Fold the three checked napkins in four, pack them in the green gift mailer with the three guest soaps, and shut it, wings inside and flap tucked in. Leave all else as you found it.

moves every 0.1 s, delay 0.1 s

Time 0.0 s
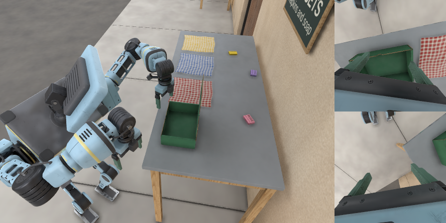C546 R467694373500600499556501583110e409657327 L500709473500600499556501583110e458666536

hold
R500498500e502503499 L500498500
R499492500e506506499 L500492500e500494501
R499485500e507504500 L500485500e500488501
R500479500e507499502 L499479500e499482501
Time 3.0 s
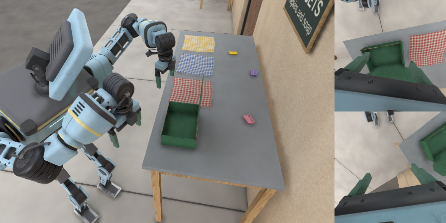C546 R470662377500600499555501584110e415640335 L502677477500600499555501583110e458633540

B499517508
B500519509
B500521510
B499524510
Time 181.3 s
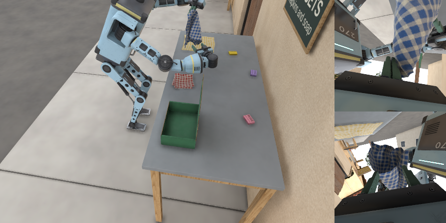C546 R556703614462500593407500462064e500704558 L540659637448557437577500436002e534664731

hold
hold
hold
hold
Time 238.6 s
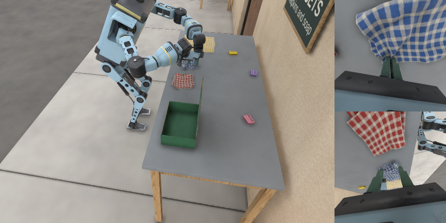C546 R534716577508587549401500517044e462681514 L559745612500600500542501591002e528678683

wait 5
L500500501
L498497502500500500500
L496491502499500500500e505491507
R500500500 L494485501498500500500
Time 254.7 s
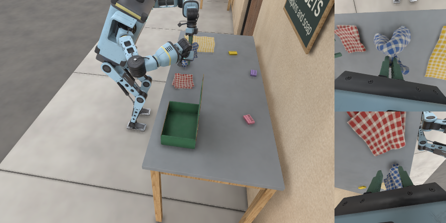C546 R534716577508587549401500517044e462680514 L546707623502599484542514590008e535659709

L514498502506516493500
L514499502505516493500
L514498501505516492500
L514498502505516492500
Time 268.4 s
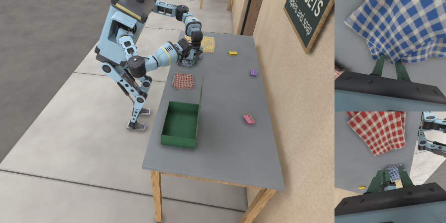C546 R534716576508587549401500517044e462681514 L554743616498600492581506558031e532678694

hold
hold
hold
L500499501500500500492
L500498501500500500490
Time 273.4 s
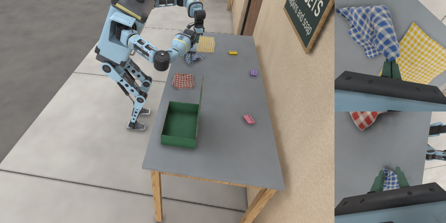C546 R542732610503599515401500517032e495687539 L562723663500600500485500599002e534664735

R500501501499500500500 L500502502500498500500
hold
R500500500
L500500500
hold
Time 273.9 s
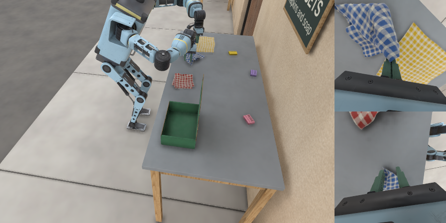C546 R542732610503599514401500517032e496687540 L563724664500600500482500598002e533665736

R502501502
R505503504499500500505
R508507507498500501500
R511509510498500501504e510499514
R511511511498500500500
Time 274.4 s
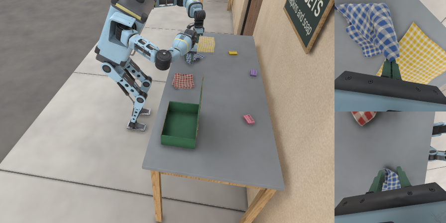C546 R544734612502599512401500517037e498688543 L562724664500600500482500598002e533665736

R510512509497500500500
R506513505
R503512502
R501512500
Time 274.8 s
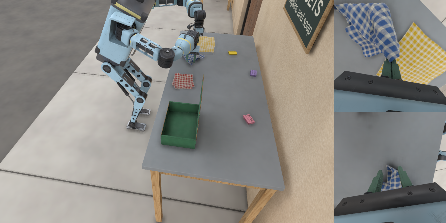C546 R548739616501600509401500516041e502689549 L563724664500600500482500598002e533665736

R500511500
R500510500
R500509501
R500507500
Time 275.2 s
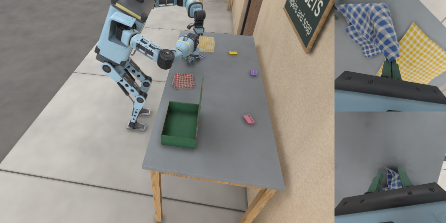C546 R548744616502600509401500516041e501691549 L562724664500600500482500598002e533665736

R500504500
hold
hold
hold
R500500500500500500487
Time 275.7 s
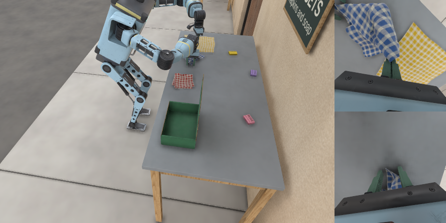C546 R548746616502600509401500516041e501692550 L563724664500600500482500598002e533665736

R500501500500500500478
hold
hold
hold
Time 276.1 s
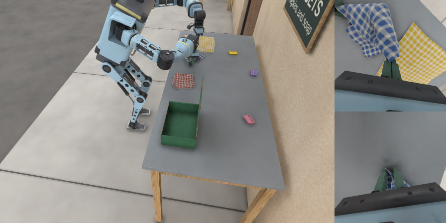C546 R548746616502600509401500516019e501692550 L563724664500600500482500598002e533665736

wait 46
R500500500500500500490
hold
hold
hold
R500500500500500500495
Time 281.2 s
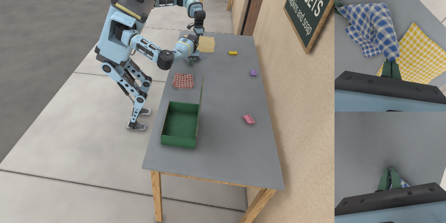C546 R548746616502600509401500516008e501692550 L563724664500600500482500598002e533665736

hold
hold
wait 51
R501497499 L500498500500499500500
R501493499 L500496500500498500500
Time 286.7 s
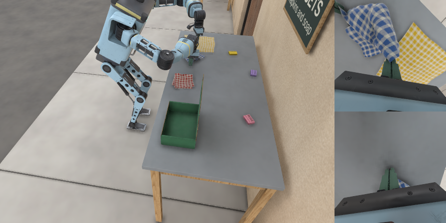C546 R548746616502600509401500516002e501692550 L563724664500600500482500598002e533665736

R501487498499500500500 L500493500500496500500
R501482496 L500490499500494500500
R502476495 L501487499500493500500
R502473494499500501500 L501485499500492500500
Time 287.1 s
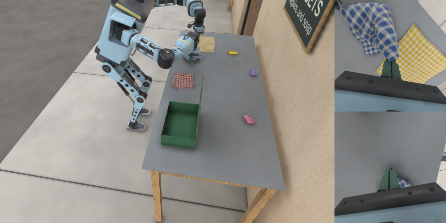C546 R549740615502600508401500516002e502690549 L563720664500600500475500597002e533663736

R503472494 L501484499500492500500e500487497
R503472495499500500500 L501483498500492500500e500486496
R502471494499500500500 L500482498500492500500e500491497
R502471493498500500500e503481498 L500481498500492500500e500492497
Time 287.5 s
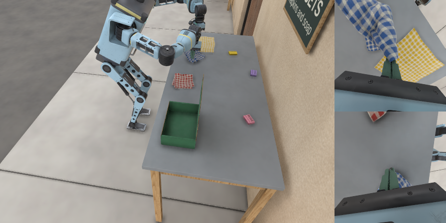C546 R550727612501600506401500517002e503684548 L563713663500600500464500593002e533658735

R503470492 L501480498500493500500
R503469492499500501500 L501480497500493500500
R503468491499500501500 L501478496500493500500
R503467491498500500500e500475497 L501476495500493500500
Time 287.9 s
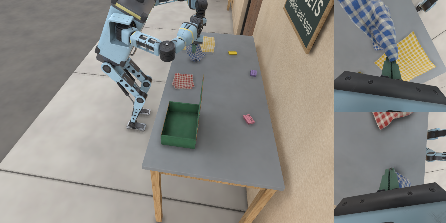C546 R551713609501600505401500517002e504676547 L563704662500600500453500588002e533655734

R503466490498500500500e500469498 L501476494500493500500
R503466490e499468499 L501475493500493500500
R502468490499500501500e497469498 L501476494500493500500
R502470491498500500500e497469500 L502477495500493500500
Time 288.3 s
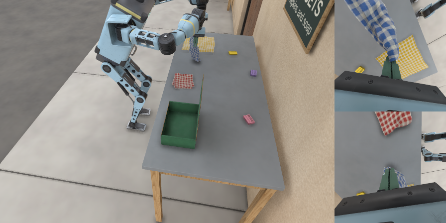C546 R553698604500600502401500517002e504664547 L564693660500600500444500583002e533649731

R502473493498500500500e497472501 L502478496500494500500
R503474494e496473502 L501478497500495500500e498494496
R502478495e496477502 L501482498500495500500e498490494
R502477496e496481502 L502482498500496500500
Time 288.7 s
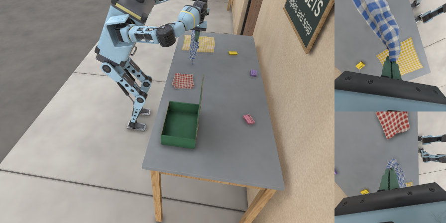C546 R554687601500600500401500517002e502651547 L564683658500600500437500578002e532645727

R502480496 L501484498500496500500
R502481496e498487503 L501484499500496500500
R502482497e497482504 L502484499500496500500
R501485498e497484504 L501486499500496500500
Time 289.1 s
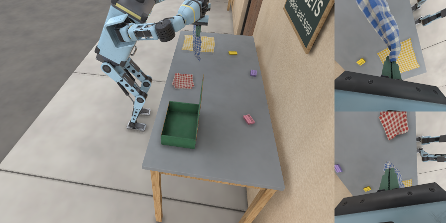C546 R555677599500600500401500517002e501644548 L565676657500600500433500574002e531640725

R501488498e499492503 L501488499501497500500
R501489499 L501489499500497500500
R501493499 L501494500500498500500
R500497500 L501497501
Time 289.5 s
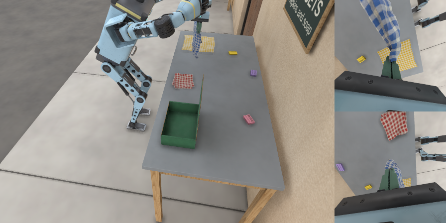C546 R555672599500600500401500517002e500639549 L565671657500600500429500570002e530637723

R500498500 L500498500
hold
hold
hold
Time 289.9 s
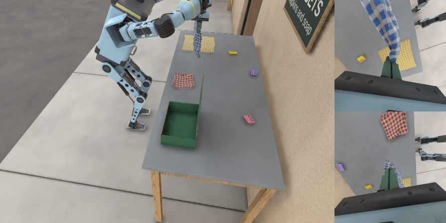C546 R555671599500600500401500517002e500639550 L565670657500600500429500570002e530637723

hold
hold
hold
hold
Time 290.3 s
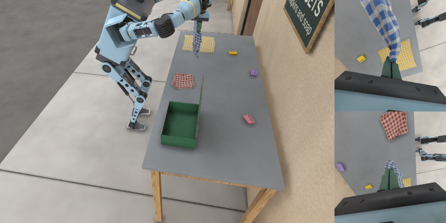C546 R555672599500600500401500517002e500639550 L565670657500600500429500570002e530637723

hold
hold
hold
hold
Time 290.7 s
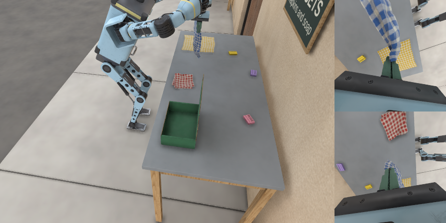C546 R555672599500600500401500517002e500639549 L565670657500600500429500570002e530637723

hold
hold
hold
hold
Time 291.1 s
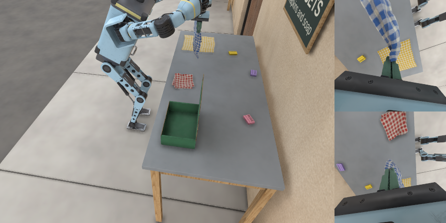C546 R555672599500600500401500517002e500639549 L565670657500600500429500570002e530637723

hold
hold
hold
hold
hold
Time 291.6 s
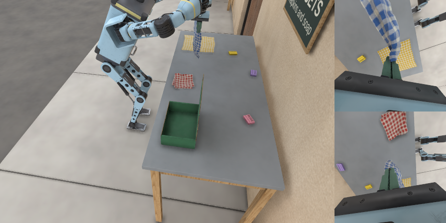C546 R555672599500600500401500517002e500639549 L565670657500600500429500570002e530637723

hold
hold
hold
hold
R498500500 L498500501500499500500
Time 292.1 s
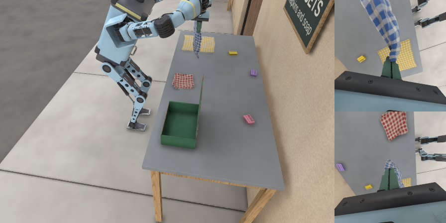C546 R555672599500600500401500517002e500639549 L565670657500600500429500570002e530637723

R496500500e496494498 L496500502
R492501500e494492496 L493500502500498500500
R488501501e492494493 L489501503500498500500
R486501501e493497492 L486501504500498500500
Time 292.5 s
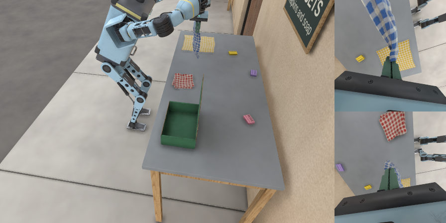C546 R553672599500600500401500517002e498637548 L563670658500600500428500569002e530637724

R485501501e494499492 L485502505500497500500
R485503501e494500492 L485502505500496500500
R485504501 L486503504500497501500
R486503501 L487503503500497501500
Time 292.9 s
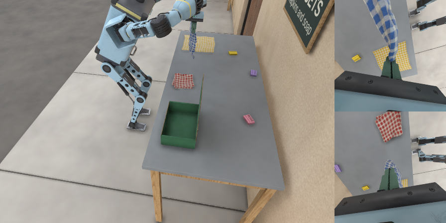C546 R546673600500600500401500517002e495636545 L556671660500600499424501565002e529637729

R486503501 L487504503
R486504501 L487505504501499500500
R486505502 L487505503
R487505502 L487506503
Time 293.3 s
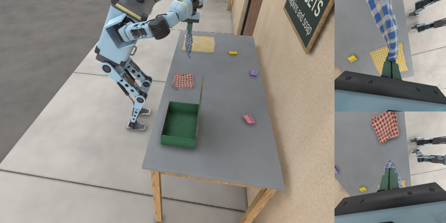C546 R540675600500600500401500517002e493637542 L550673661500600500423500564002e529637732

R488506501 L488507503
R490507501 L490508503
R492509501 L492509502e499500505
R496510500 L497510501
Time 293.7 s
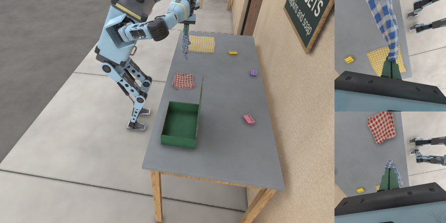C546 R535677601500600500401500517002e492638539 L545676661500600500423500564002e528638735

R501511499 L501511501
R505514498 L505515500
R509517498 L509518499
R512519497e504507501 L511520499
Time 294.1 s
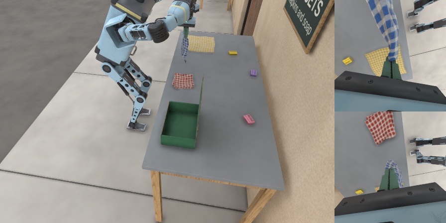C546 R535683601500600500401500517002e492640538 L546681661500600500423500564002e529640736

R513520497e505506503 L513520499
R514520497 L514521498
R515520497 L516521498
R516519496 L517520498
